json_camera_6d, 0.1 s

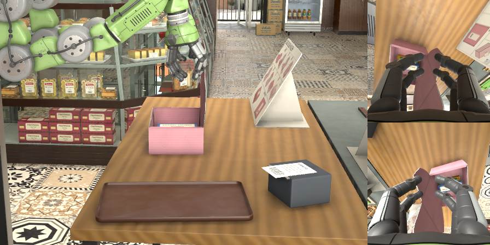R 17 -138 1673, 20 93 31, -93 8 35, 26, tips 18 -21 146, 18 21 146, -18 21 146, -18 -21 146. L 11 -227 2002, 20 95 22, 93 -26 28, 20, tips 19 19 146, 18 -18 146, -18 -17 146, -18 18 146. Base. Camera 571, 0 -96 -27
{"right": {"position": [0.017, -0.138, 1.673], "rotation": [-0.297, 0.363, -0.883, -0.934, 0.083, 0.348], "gripper": 0.026, "thumb": [0.018, -0.021, 0.146], "index": [0.018, 0.021, 0.146], "middle": [-0.018, 0.021, 0.146], "ring": [-0.018, -0.021, 0.146]}, "left": {"position": [0.011, -0.227, 2.002], "rotation": [-0.320, -0.146, 0.936, 0.926, -0.259, 0.276], "gripper": 0.020, "thumb": [0.019, 0.019, 0.146], "index": [0.018, -0.018, 0.146], "middle": [-0.018, -0.017, 0.146], "ring": [-0.018, 0.018, 0.146]}, "base": [0.000, 0.000, 0.000]}

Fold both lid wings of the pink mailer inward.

{"right": {"position": [0.048, -0.148, 1.679], "rotation": [-0.083, 0.296, -0.952, -0.994, 0.040, 0.100], "gripper": 0.026, "thumb": [0.018, -0.021, 0.147], "index": [0.018, 0.020, 0.147], "middle": [-0.018, 0.022, 0.147], "ring": [-0.018, -0.022, 0.147]}, "left": {"position": [0.044, -0.232, 1.990], "rotation": [-0.125, -0.234, 0.964, 0.990, -0.099, 0.105], "gripper": 0.027, "thumb": [0.019, 0.021, 0.147], "index": [0.018, -0.022, 0.147], "middle": [-0.018, -0.021, 0.147], "ring": [-0.018, 0.021, 0.147]}, "base": [0.000, 0.000, 0.000]}
